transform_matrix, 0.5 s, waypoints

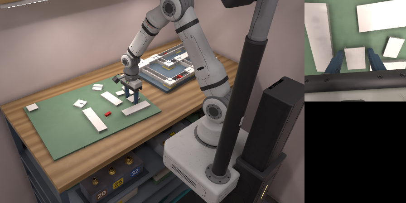R 514 81 904, -1 0 -100, 100 4 -1, 54. Base. Camera -367 762 1744, 58 -54 -61, -66 -75 4
matrix: -0.044 0.999 -0.009 0.514 0.999 0.044 0.002 0.081 0.003 -0.009 -1.000 0.904; gripper: 0.054
base: 0.000 0.000 0.000

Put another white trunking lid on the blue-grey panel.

matrix: -0.040 0.999 -0.010 0.514 0.999 0.040 0.002 0.081 0.003 -0.010 -1.000 0.904; gripper: 0.032
